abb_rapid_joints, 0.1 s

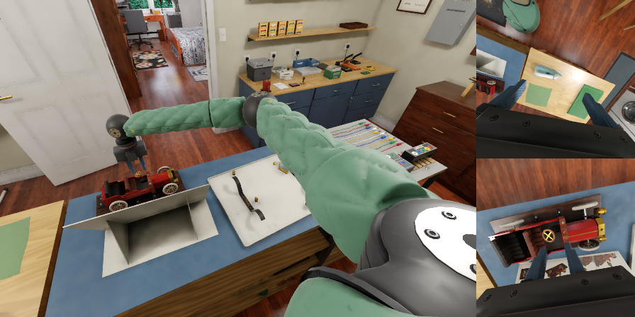R joints 79 24 -93 79 -99 80 62, 889 -46 169, 0 0 -100, -12 -99 0, 34. L joints 36 113 -17 114 116 -101 16, 469 649 656, 0 0 -100, 0 100 0, 110. Torso joints 881. Base. Head -34 41. Camera 133 -41 788, 62 -42 -66, -56 -83 1
T_ROB_R: MoveAbsJ [78.9,24.4,-92.9,78.5,-98.8,80.1,62.1], vmax, fine, tool0;
T_ROB_R: g_MoveTo 34.2;
T_ROB_L: MoveAbsJ [36.2,113.2,-16.5,113.7,116.1,-101.1,15.8], vmax, fine, tool0;
T_ROB_L: g_MoveTo 110.0;
Set_torso [881.3];
Set_base [0.0,0.0,0.0];
Set_head [-33.8,41.3];

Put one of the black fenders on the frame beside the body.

T_ROB_R: MoveAbsJ [78.4,31.0,-92.9,83.2,-99.0,79.7,60.2], vmax, fine, tool0;
T_ROB_L: MoveAbsJ [36.3,113.2,-16.8,113.6,116.0,-101.1,15.6], vmax, fine, tool0;
